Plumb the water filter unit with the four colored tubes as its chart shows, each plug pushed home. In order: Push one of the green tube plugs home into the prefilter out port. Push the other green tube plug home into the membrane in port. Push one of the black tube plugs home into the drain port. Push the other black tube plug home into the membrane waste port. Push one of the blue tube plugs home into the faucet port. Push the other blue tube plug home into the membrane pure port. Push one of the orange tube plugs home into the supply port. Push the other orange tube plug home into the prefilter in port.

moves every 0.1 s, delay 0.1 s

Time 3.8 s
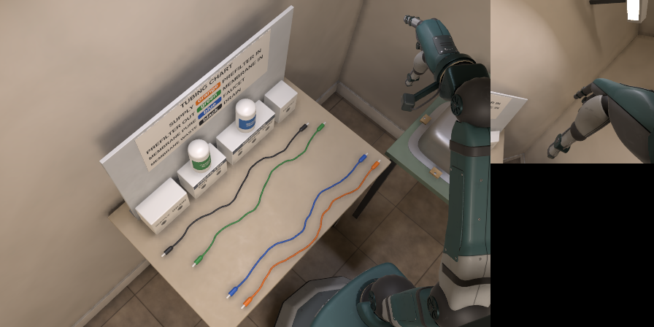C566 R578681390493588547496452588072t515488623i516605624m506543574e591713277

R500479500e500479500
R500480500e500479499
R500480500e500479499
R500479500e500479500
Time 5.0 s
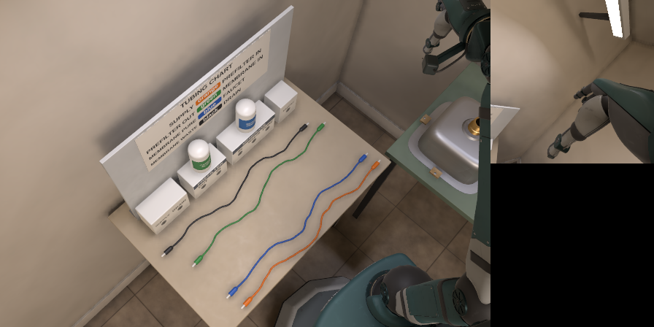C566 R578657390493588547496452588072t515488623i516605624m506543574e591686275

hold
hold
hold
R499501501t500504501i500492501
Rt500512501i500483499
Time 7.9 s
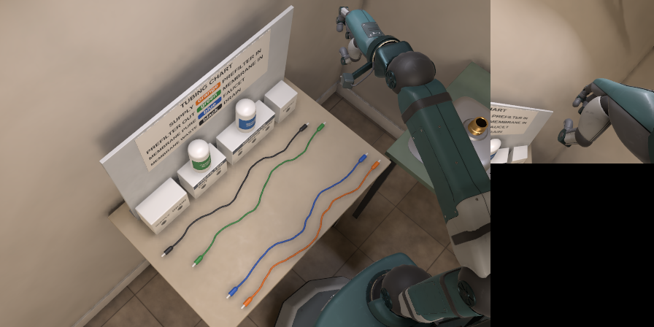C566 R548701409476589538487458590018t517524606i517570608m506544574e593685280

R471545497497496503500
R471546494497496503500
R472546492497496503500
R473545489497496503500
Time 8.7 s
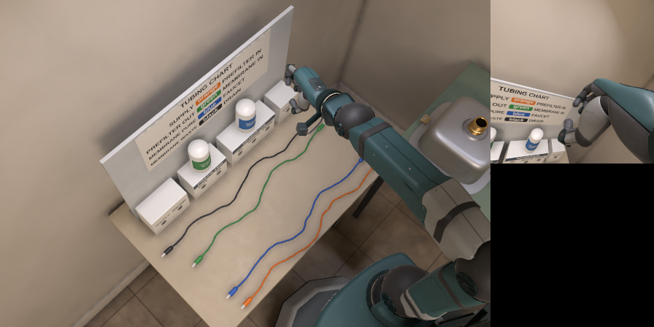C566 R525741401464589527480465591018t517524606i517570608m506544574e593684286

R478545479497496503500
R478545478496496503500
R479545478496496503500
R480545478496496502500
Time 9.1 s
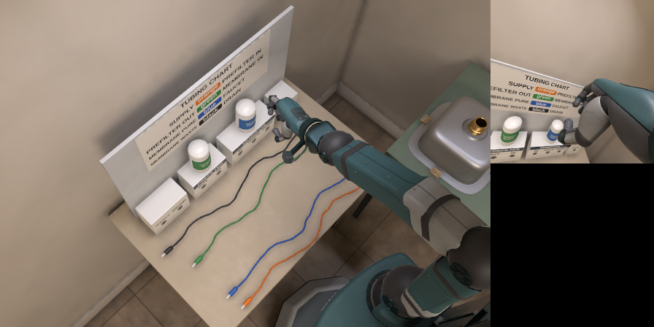C566 R515761392459589520476468592018t517524606i517570608m506544574e591684290

R480545477497495502500
R479544476497495502500
R480544476496496503500
R480545477496496502500
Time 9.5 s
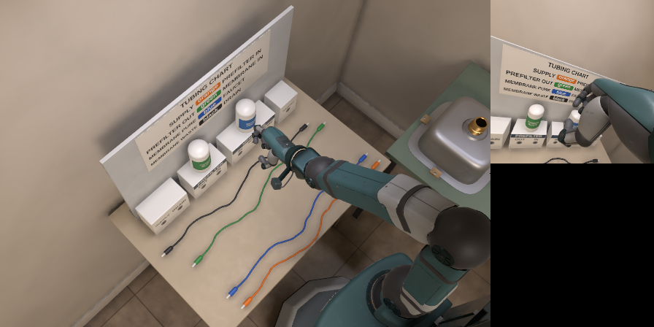C566 R507780383455588513471472591018t517524606i517570608m506544574e585684299

R480545477496495502500
R480545476496495502500
R480544476496496502500
R480545476496496502500
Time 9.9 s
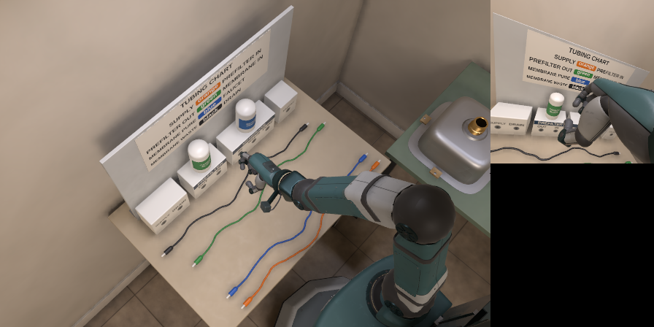C566 R499800373452587505466476591018t517524606i517570608m506544574e573688310

R480545476496495502500
R480545477496495502500
R480545477496495501500
R480544476496496501500
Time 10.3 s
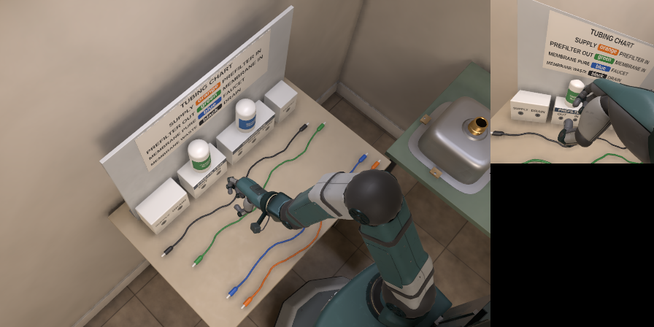C566 R490820363450586497461480590018t517524606i517570608m506544574e555697321

R481544476496496502500
R481545477496496502500
R480545477496496501500
R480544477496496501500
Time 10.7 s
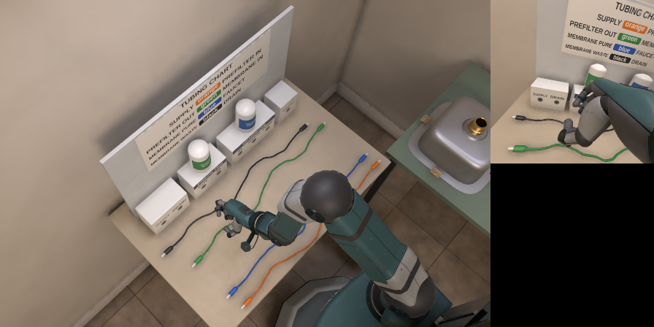C566 R482839353448585489455485588018t517524606i517570608m506544574e538711327

R481544477496496500500
R481545479495497500500
R481544483493499499500
R485537488492501498500
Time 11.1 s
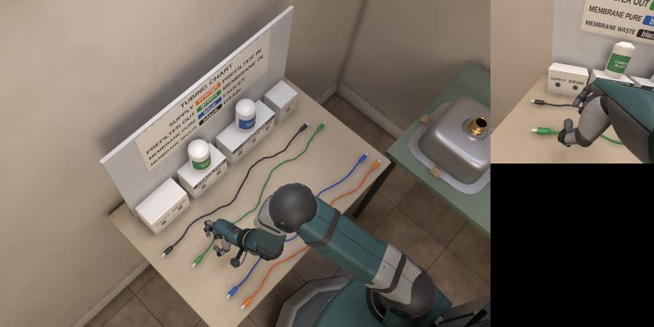C566 R473859343449584480451491587018t517524606i517570608m506544574e524729327

R490526493493502498500
R495515497496502498500
R498506499498501499500
hold
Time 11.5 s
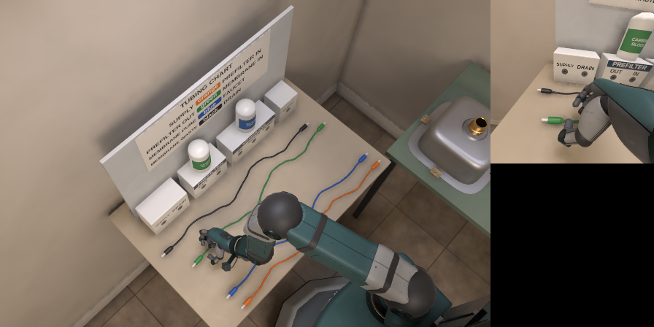C566 R469869340451583474453500588018t517524606i517570608m506544574e518739327

hold
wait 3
R496507497500499500500t500505500i500495500
R491515493500498501500
R490519492500498501500i501495500
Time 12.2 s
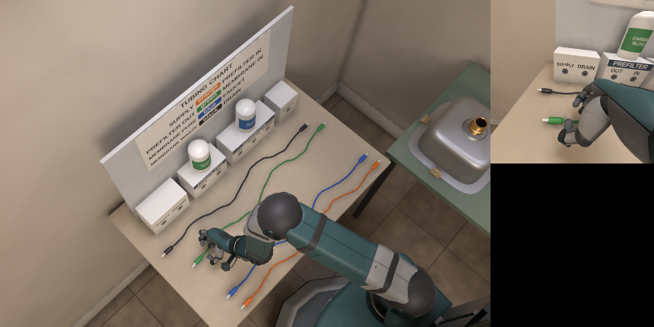C566 R468870340451583474453500588017t517524606i517569608m506544574e517740326

R490518493500498501500i501495500
R492514495i501495500
R494511496500499500500t500502500i500495500
R497507498t500503500i500495500
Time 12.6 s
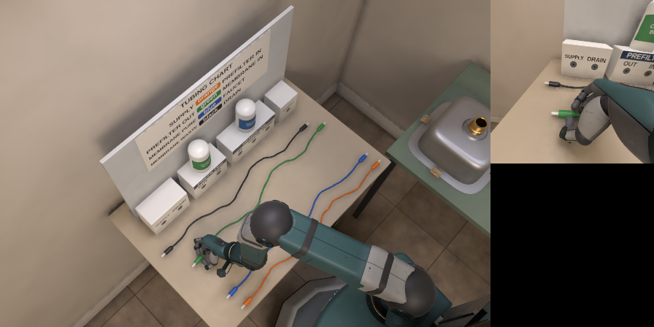C566 R464877337450582472450499587009t517529606i518563608m506544574e514748325

Rt500504500i500495500
Rt500504500i500500499
Rt501503499i501496498
Rt501509496i502491495m500500498
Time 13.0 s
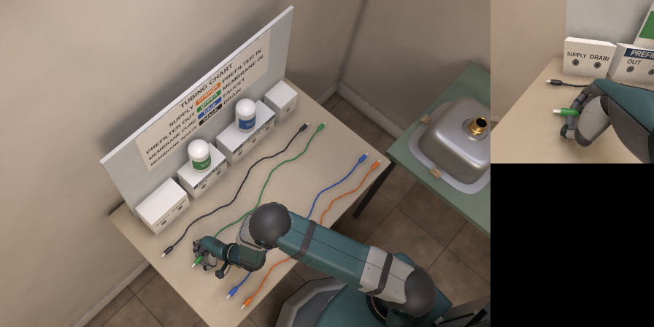C566 R463879336451582472450499586005t517531607i518559608m506543574e513750325

Rt501514493i503485492m500500497
Rt501515492i503485491m500500497
Rt501514493i502487493m500500497
Rt501510495i502491496m500500497
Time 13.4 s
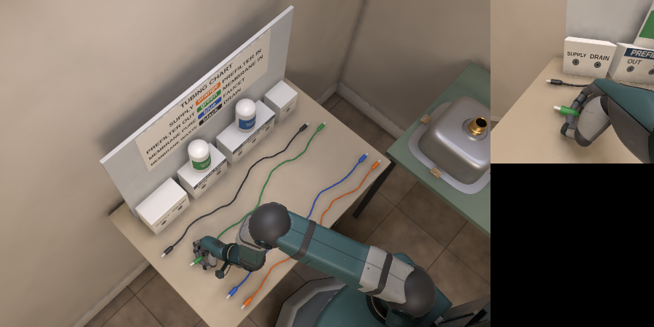C566 R463879336451582472450500586002t518533606i519557607m506543571e513750325

Rt500506497i501494498m500500497
Rt500507496i499492497m500500497
Rt500506497i500493497m500500497
Rt500508496i501491496m500500497
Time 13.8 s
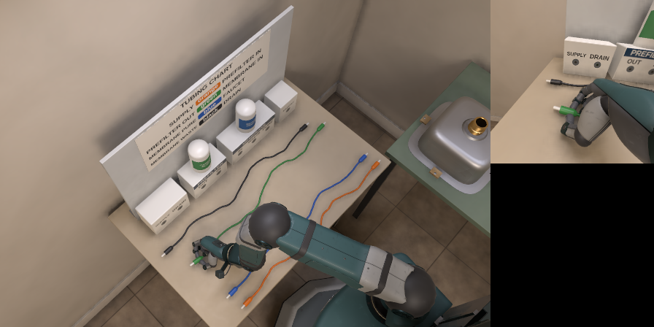C566 R463879336451582472450500586002t518533606i519557608m506543567e513750325

R501495501499501500500t500510495i502489494m500500497
R501485502496504499500t500512494i502488493m500501498
R502478505492507499500t500508495i502491495m500501498
R505479509490510499500t500506496i501493496
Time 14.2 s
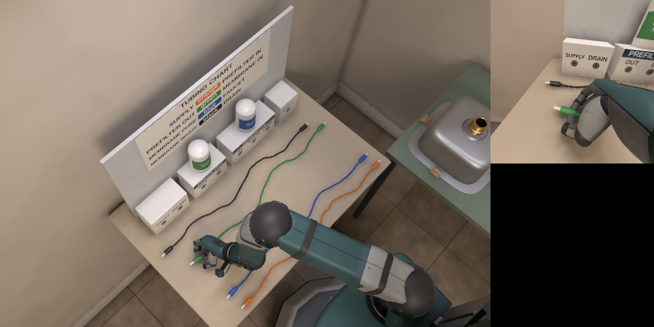C566 R463876337451582471452502588002t518533607i518557608m506544564e514747325

R508484514489512498500m500501499
R509491517488514498500
R510496519489515498500
R511498520489515498500
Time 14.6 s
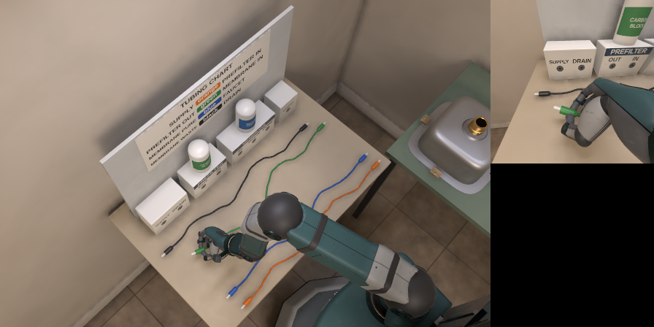C566 R466869342447578467468518593003t518533607i518558608m506545563e519738327

R511498521489515498500
R511498521490515498500
R512499521490516499500
R512499520490516499500
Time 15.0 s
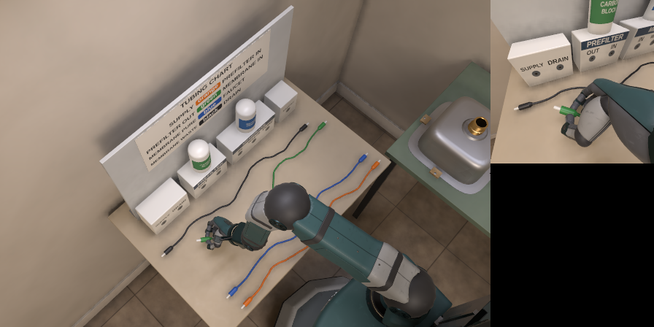C566 R471868350441574467490533594003t518533607i518558608m506545562e522735331

R511498520490516498500
R511498520490516498500
R512499520491516498500
R512499520491516498500
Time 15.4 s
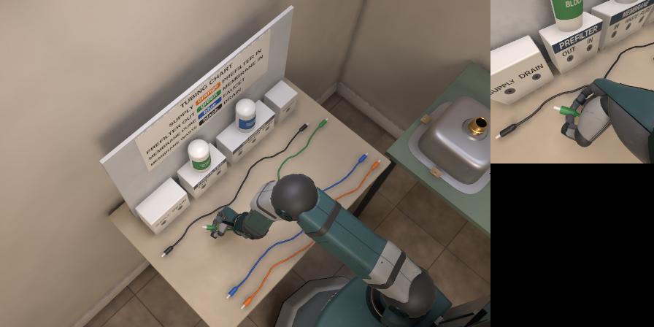C566 R475867358435570471513548587003t518533607i518558608m506545562e526733335

R511499521491516498500
R509499521491516499500
R507499522492516499500
R503500524492515499500
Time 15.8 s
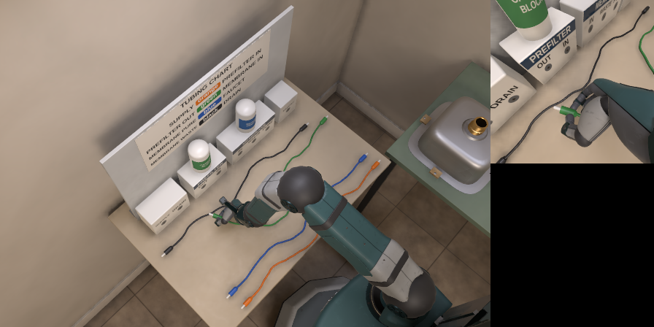C566 R479867367430568478534558574003t518533607i518558608m506545562e529732339

R497502526493514498500t499505497i502492496
R492504529493513498500
R490504528495510499500t499506496i502491495
R488502522497506500500t500508495i502490494
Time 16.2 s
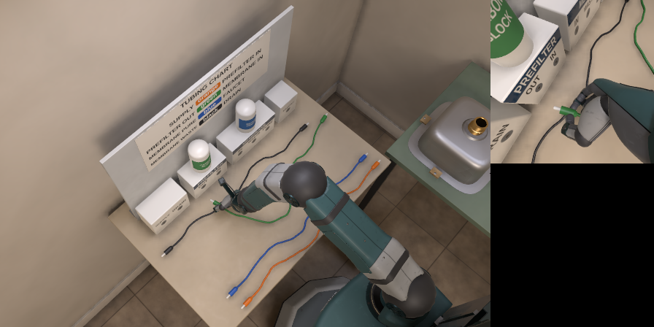C566 R478868378428568486550565558003t517533607i519558608m506545562e531734343

R491501514499503500500t500507496i501491495
R496500507t499505497i500492496
Rt500505497
hold
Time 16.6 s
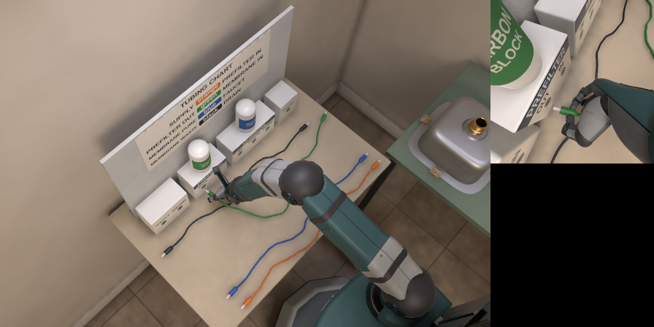C566 R474868385427568489553566553003t517533607i519557607m506545562e530737344

hold
hold
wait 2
R499500501499502500500
R498500501498503499500
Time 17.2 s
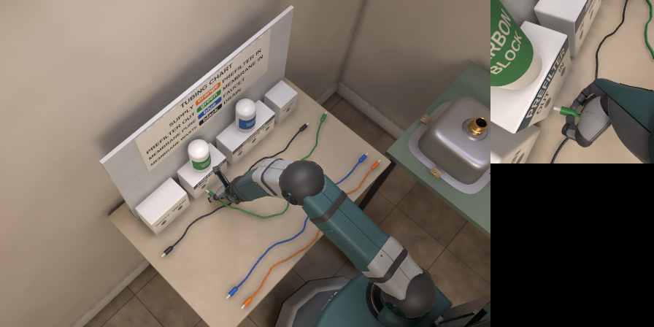C566 R475868385427567489553566553003t517533607i518557607m506545562e531737344

R498499501497504499500
R498499502497504499500
R497499503498504500500
R498500502498504500500
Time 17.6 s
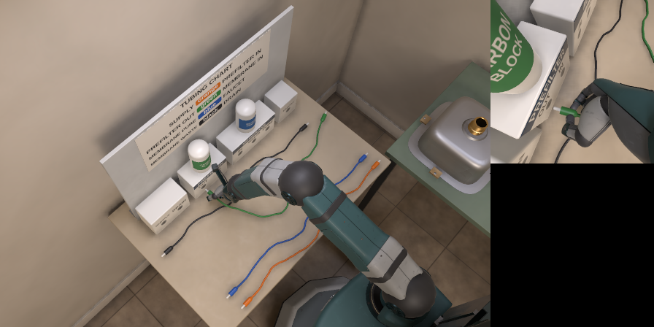C566 R474868386427568490557567548003t517533607i518557607m506545562e530738344

R498500502498505500500
R497499502498504499500
R496499503498503499500
R496500504
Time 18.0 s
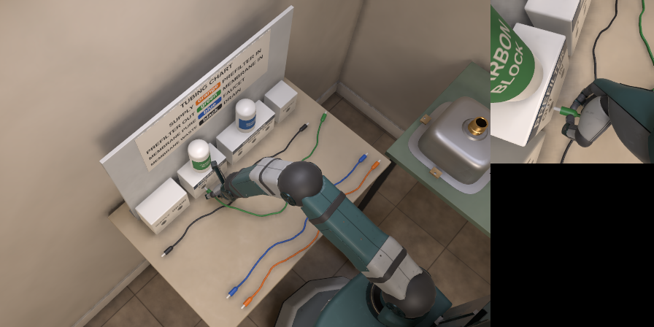C566 R472868387427568493560568542003t517533607i518557607m506545562e530739344

R495500505
R495499505
hold
Rt500507496i502491495
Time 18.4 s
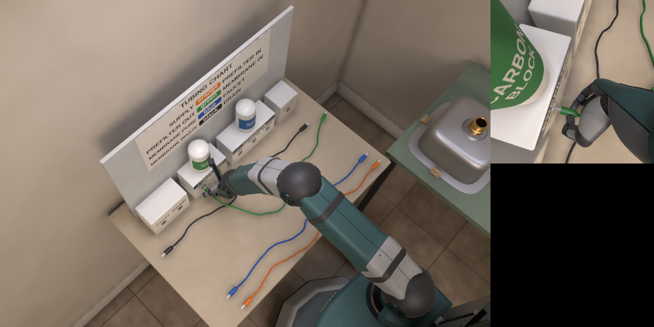C566 R471868388427568493561569540003t516533607i518557607m506545562e529740345

Rt501509495i502489494
Rt501510494i502488493
Rt502512493i503487492
Rt502513493i503485491
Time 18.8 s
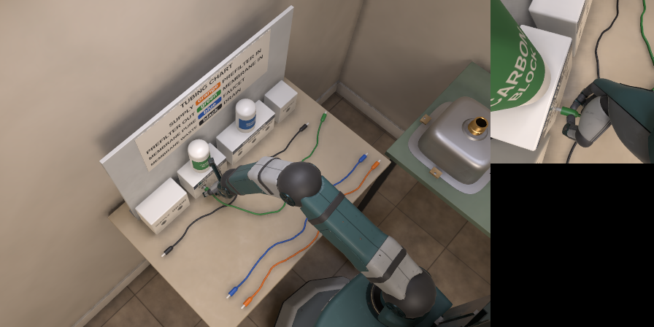C566 R471868388427568493561569540003t516534606i518557607m506545562e530740345

Rt503517490i504482488
R498500502501501501500t504525483i506475481m500500501
R497500502501502502500t505527481i506474479
R496499502501502503500t505528480i506473478
R495499503502501503500
R494499505502499502500m500500499
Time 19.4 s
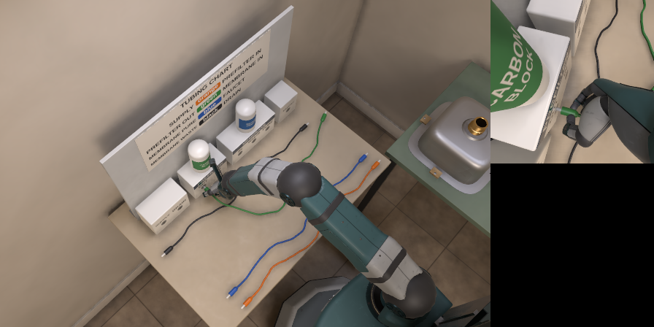C566 R470868388425567496560570540002t516534606i519557607m506545563e529740345

R493498506502498502500
R493498506503497502500
R491496508504496502500
R488496509503497502500
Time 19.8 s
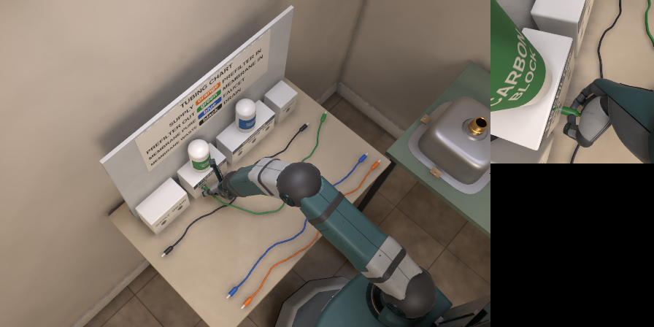C566 R469868389424565496557570543001t515535606i519558608m506545562e529740345

R487495510502498502500i507472476
R487495510i507472478
R486494511
R486494511
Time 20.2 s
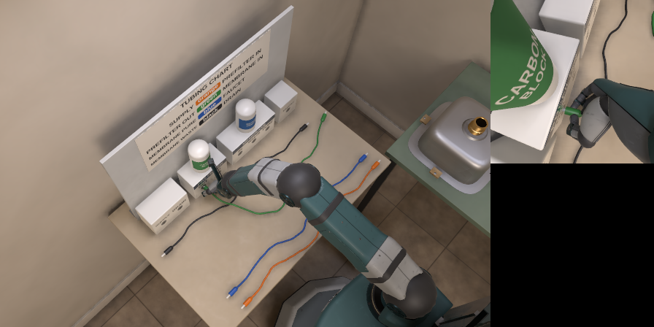C566 R468868391424565495556569546000t511537604i518559608m506545562e529742345

hold
hold
hold
R493497505501499501500t507513493i504483491
R498499501500499500500t501500500i500499500
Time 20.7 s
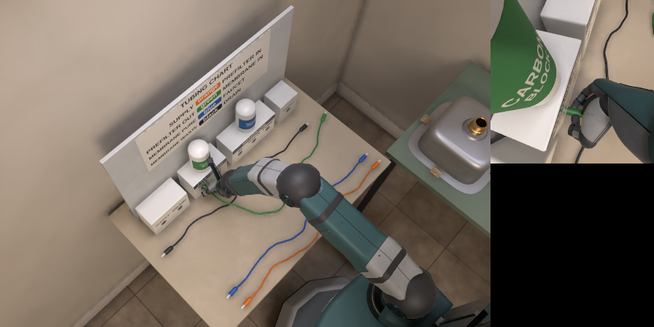C566 R468868391424564496556569545000t509538603i518559608m506545562e529742345

R499500500t500498500i500502500
R500500499t499496501i499503500
R500501499t500496499i500503499
R501501498500500500500
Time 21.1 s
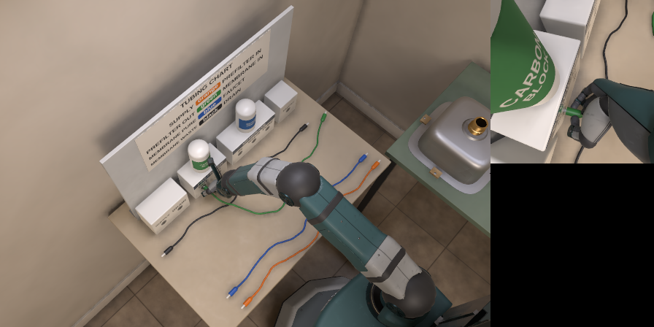C566 R468868391424564496556569545003t509535604i518561609m506545562e529741345

R504501495501500501500t500498499
R508500493503500503500
R509500491504500504500
R510501491503501505500t504499502m500499505
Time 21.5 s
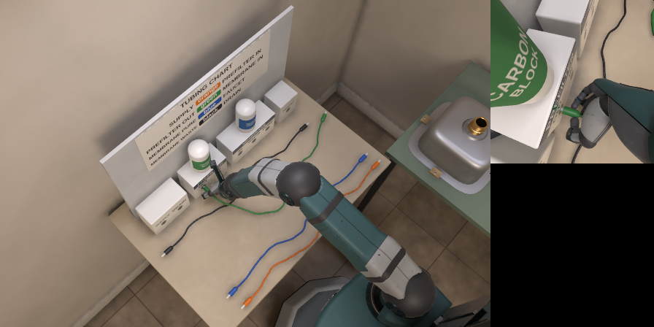C566 R470868389422563497554570547007t508532603i518563608m506545562e529740345

R509500492503501504500t507499502m500498507
R507500493503500503500t507499502m500498508
R504500496502500502500t505499502m500500507
hold
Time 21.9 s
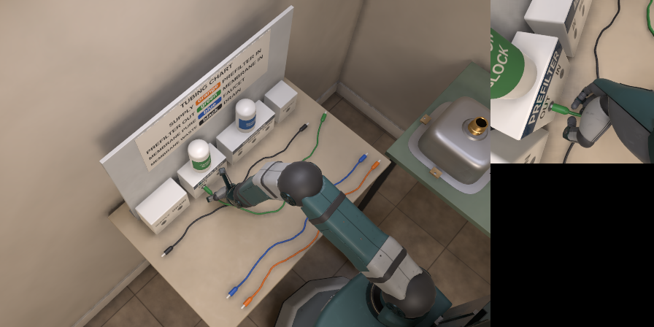C566 R473868386419558500551570550008t514531605i518564608m506543569e530738344

Rt502500501m500501503
Rm500500502
Rt501505500i500495500
hold
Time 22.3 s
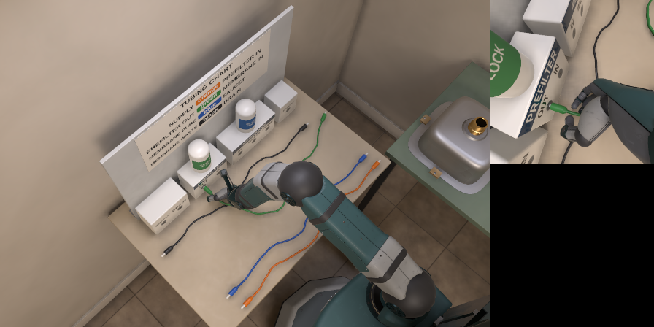C566 R473868386418558500550571550008t517531607i518564608m506544574e530738344

Ri500495500
Ri501495500
Rt500501500i501495500
Rt500501500i501495500
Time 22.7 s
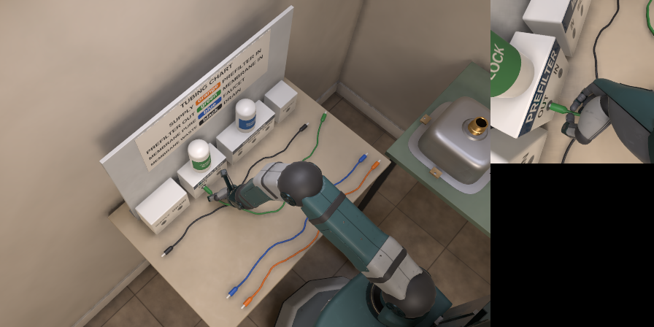C566 R473868386418558500550571550000t518535607i518557608m506543574e530738344

Rt500502500i500495500
Rt500503500i500495499
Rt500504500i501495499
Rt500505499i501494498
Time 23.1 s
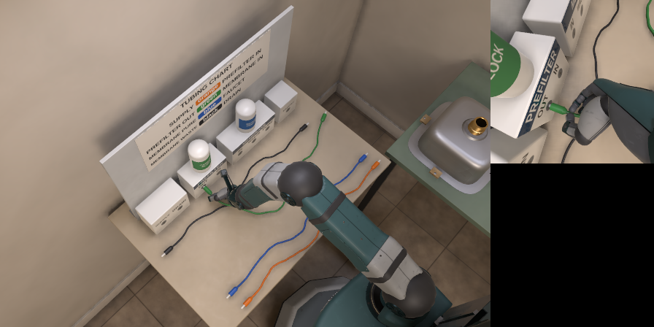C566 R474868386418558500550571550000t517536607i519554609m507543574e530738344

Rt501506496i502494496
Rt503518488i504483487m500500497
Rt504527478i506475477
Rt505530476i506473475m500500497
Rm500500497
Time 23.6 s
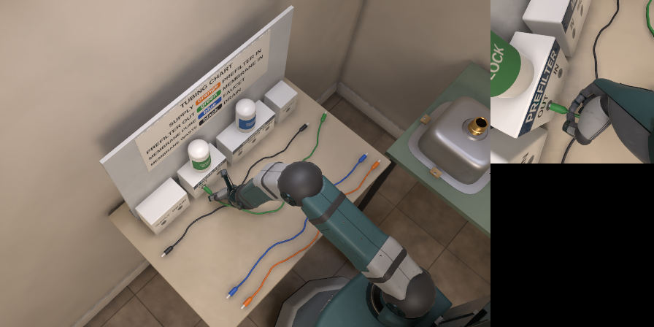C566 R473868386418558500550571550000t518538607i519552608m507543572e530738344

Rm500500497
R499500501m500500497
R498500502t505529476m500500497
R497501503m500500497
